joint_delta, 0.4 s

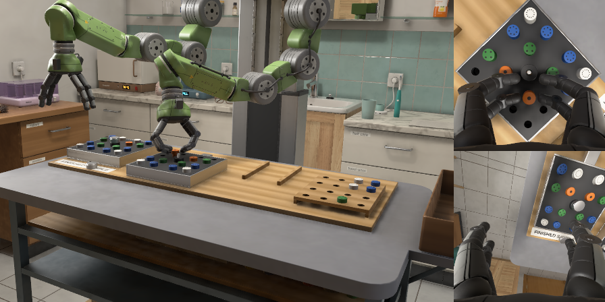R joints 18 21 66 26 119 149 -4, 581 -366 171, 0 0 -100, -26 97 0, 126, tips 18 -74 147, 18 74 147, -18 74 147, -18 -74 147. L joints -33 6 46 58 109 132 -66, 544 3 62, 27 27 -93, 71 -70 0, 27, tips 18 21 130, 18 -21 131, -18 -22 131, -18 22 131. Torso joints 699. Base. Camera 1613 719 390, -86 -45 -24, -47 88 3

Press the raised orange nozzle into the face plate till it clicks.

L502501524491478529477487t500495501i500508500m500509500r500492500 B500500500
